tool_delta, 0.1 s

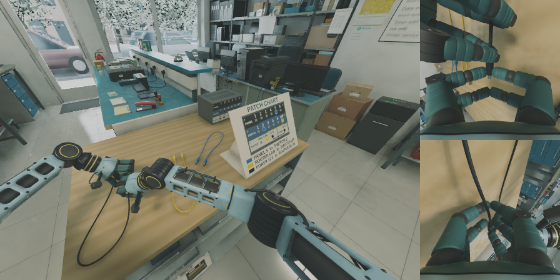R -301 467 314, -73 66 20, -69 -69 -21, 0, tips 19 -7 131, 19 8 132, -19 12 131, -19 -12 131. L -308 473 378, 68 71 18, -69 71 -16, 5, tips 19 10 109, 19 -11 109, -19 -6 107, -19 6 107. Base. Camera 1357, 0 60 80, 100 0 0

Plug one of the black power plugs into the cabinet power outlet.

R500500500t500513492i500480487m500477488r500524488 L500500500500500500495t500497498i500505497m500503498r500497498 B500500500
